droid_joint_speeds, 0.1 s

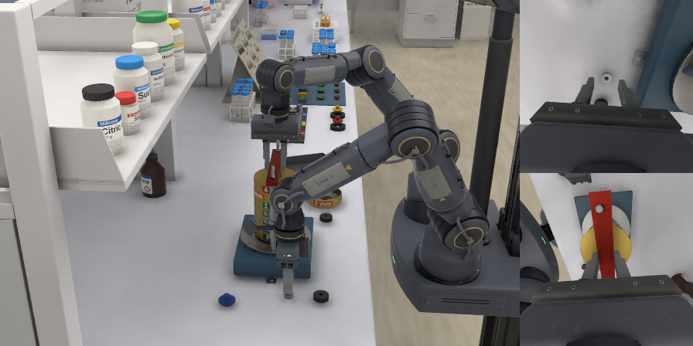R joints -35 50 17 49 -27 97 -43, 486 90 255, 0 0 -100, 100 0 0, 27. L joints 17 26 14 105 -33 53 16, 440 278 42, 0 0 -100, 0 -100 0, 44. Torso joints 534. Base. Camera 366 1584 937, 10 -90 -43, -99 -10 -1

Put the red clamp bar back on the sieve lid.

[0.00, -0.01, 0.00, 0.01, 0.00, 0.00, 0.00, 0.58, 0.00, 0.00, 0.00, 0.01, 0.00, 0.00, 0.00, 0.60, 0.000, 0.000, 0.000, 0.00]
